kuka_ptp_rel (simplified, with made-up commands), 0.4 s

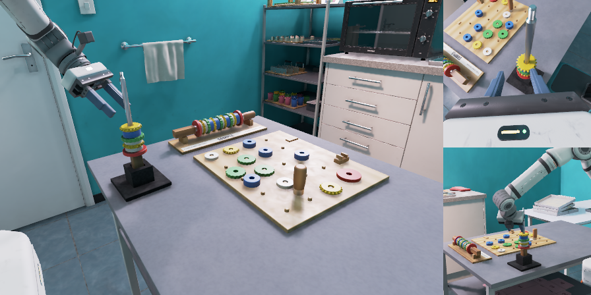R joints -63 32 97 -40 78 -46, 405 372 196, 43 -56 -71, -79 -61 -1, 51. Torso joints 443. Base. Camera 227 -328 389, 51 75 -42, 81 -58 -4

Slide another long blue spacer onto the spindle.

PTP_REL {A1 7.56, A2 5.39, A3 -8.16, A4 -3.39, A5 -2.33, A6 -6.95}
